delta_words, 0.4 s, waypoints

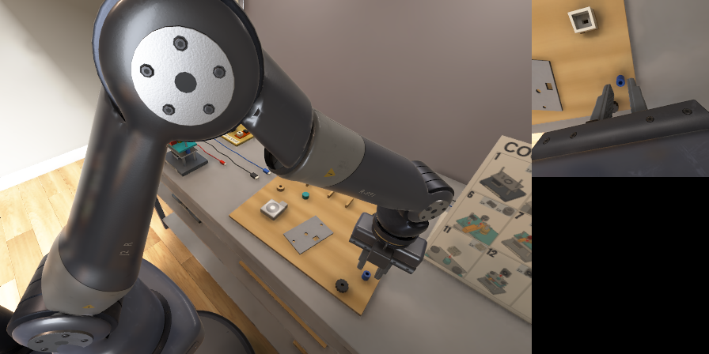R 214 470 245, 0 100 0, 81 0 -59, 25. Base. Camera 522, 0 67 74, 100 0 0

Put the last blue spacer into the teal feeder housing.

R down 23 near 1 B500500500
